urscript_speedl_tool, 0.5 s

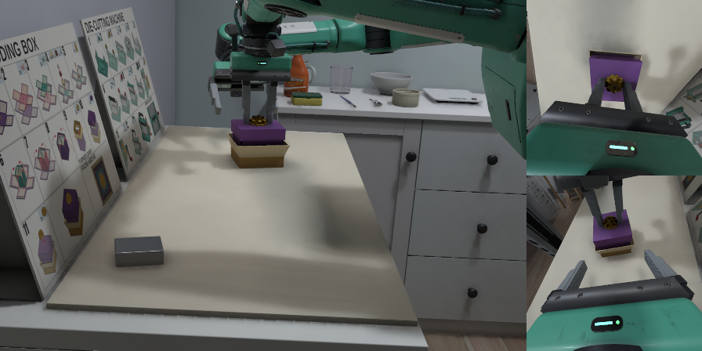R -24 278 1376, 20 54 -82, -97 0 -24, 110. L 1 273 1268, 0 100 1, -99 0 -14, 34. Camera 1213, 1 30 96, 100 -4 0

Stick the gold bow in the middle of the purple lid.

speedl(in_tool([-0.001, 0.000, -0.001, 0.00, 0.00, 0.00]), a=5) # right
rq_move(1) # right
speedl(in_tool([-0.001, 0.001, -0.007, 0.00, 0.00, 0.00]), a=5) # left
rq_move(140) # left
